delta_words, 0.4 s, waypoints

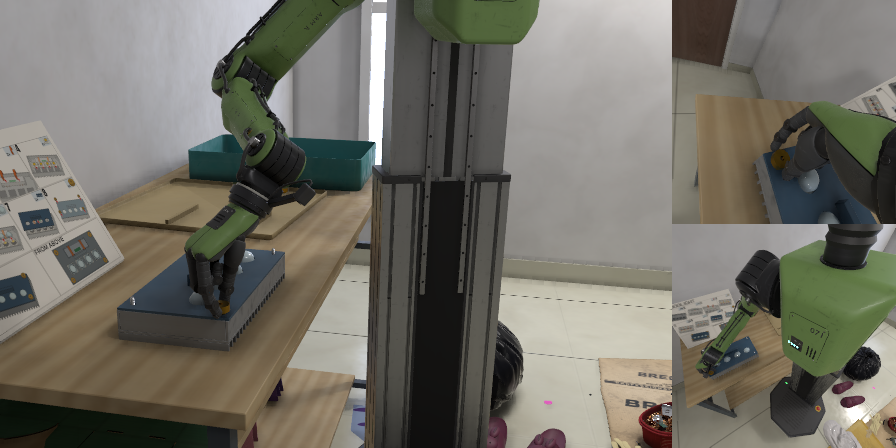R -159 394 927, 1 100 0, -82 0 -58, 3, tips -1 33 125, 30 59 125, 7 44 68, -10 41 61. Base. Camera 461, 0 28 96, 100 -2 0

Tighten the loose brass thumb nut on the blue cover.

R tipaway 0 close 3t510507500i494494497m500500500r500500500 B500500500
